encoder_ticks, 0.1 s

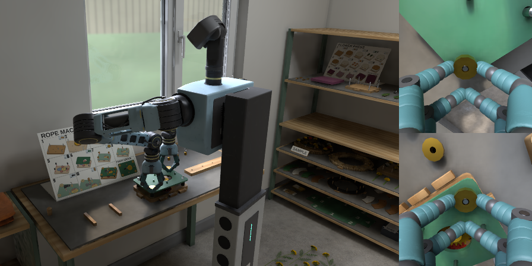R joints 59 34 -92 116 -122 84 36, 335 -73 75, 0 -1 -100, -68 -74 1, 21, tips 19 -18 129, 19 19 130, -19 5 126, -19 -5 125. L joints 77 41 -118 132 -122 72 -40, 260 117 75, -3 2 -100, -75 -66 1, 21, tips 19 18 130, 19 -19 131, -19 -5 126, -19 5 126. Torso joints 764. Base. Camera -686 1075 820, 56 -76 -34, -79 -61 4
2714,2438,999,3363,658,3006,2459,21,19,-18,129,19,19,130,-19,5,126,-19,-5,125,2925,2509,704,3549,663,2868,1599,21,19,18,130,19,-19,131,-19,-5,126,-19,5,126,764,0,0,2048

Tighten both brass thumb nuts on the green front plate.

2693,2431,1022,3357,644,3021,2599,6,19,7,118,19,-19,107,-19,-17,111,-19,17,111,2949,2503,684,3548,671,2855,1456,7,19,-7,117,19,19,107,-19,19,110,-19,-19,110,764,0,0,2048
